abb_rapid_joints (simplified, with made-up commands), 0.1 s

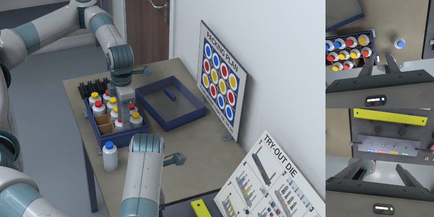R joints 113 66 -106 136 100 -87 69, 417 -315 216, 0 0 -100, 0 -100 0, 128. L joints 87 41 -87 128 -91 92 -90, 469 159 153, 0 0 -100, 5 -100 0, 43. Torso joints 763. Base. Camera 210 -1056 1228, 24 73 -64, 95 -30 1
T_ROB_R: MoveAbsJ [113.1,65.7,-106.3,136.3,99.9,-86.7,69.0], v10, fine, tool0;
T_ROB_R: g_MoveTo 128.0;
T_ROB_L: MoveAbsJ [87.0,40.6,-87.1,127.7,-91.1,92.4,-90.1], v10, fine, tool0;
T_ROB_L: g_MoveTo 42.5;
Set_torso [762.7];
Set_base [0.0,0.0,0.0];

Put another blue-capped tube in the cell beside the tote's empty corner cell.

T_ROB_L: MoveAbsJ [86.5,31.5,-87.2,121.7,-92.2,92.2,-87.2], v400, fine, tool0;
Set_base [0.0,0.1,0.0];
